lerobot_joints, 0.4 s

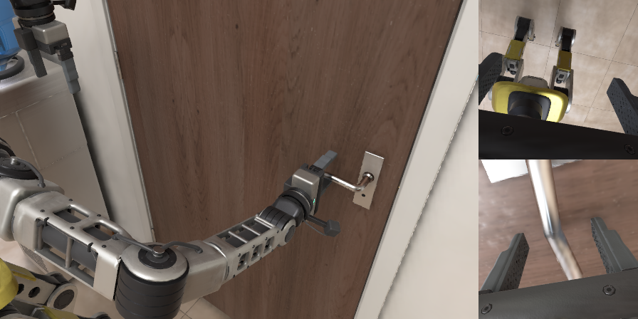R joints 53 87 -75 85 -92 -23 -88, 556 -549 1024, 100 -2 0, 0 0 -100, 66. L joints 134 9 -85 94 -45 97 -90, 277 -36 1202, 0 0 -100, 0 -100 0, 110. Torso joints 399. Camera -88 -789 1578, 62 47 -62, 60 -80 0
{"right_j1.pos": 53.0, "right_j2.pos": 86.6, "right_j3.pos": -75.4, "right_j4.pos": 85.3, "right_j5.pos": -91.8, "right_j6.pos": -22.6, "right_j7.pos": -88.5, "right_grip.pos": 60, "left_j1.pos": 134.4, "left_j2.pos": 8.8, "left_j3.pos": -85.4, "left_j4.pos": 93.7, "left_j5.pos": -45.2, "left_j6.pos": 96.7, "left_j7.pos": -90.3, "left_grip.pos": 100, "t1.pos": 399.2}

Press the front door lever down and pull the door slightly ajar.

{"right_j1.pos": 53.3, "right_j2.pos": 86.0, "right_j3.pos": -75.2, "right_j4.pos": 84.6, "right_j5.pos": -92.0, "right_j6.pos": -22.1, "right_j7.pos": -88.4, "right_grip.pos": 23, "left_j1.pos": 134.4, "left_j2.pos": 8.8, "left_j3.pos": -85.4, "left_j4.pos": 93.7, "left_j5.pos": -45.1, "left_j6.pos": 96.8, "left_j7.pos": -90.3, "left_grip.pos": 100, "t1.pos": 399.2}
